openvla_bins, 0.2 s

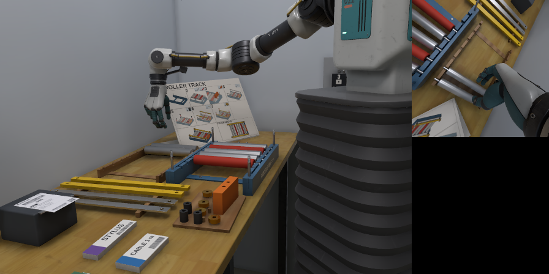R -152 -61 1345, 20 77 61, -32 64 -70, 37, tips 15 21 124, 23 73 126, 6 73 125, -10 40 66, -21 39 59. Base. Camera 380, -4 -97 -22

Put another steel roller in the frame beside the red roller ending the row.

129 148 133 128 128 128 99 128 128 128 128 128 128 128 128 128 128 128 128 128 128 128 128 128 128
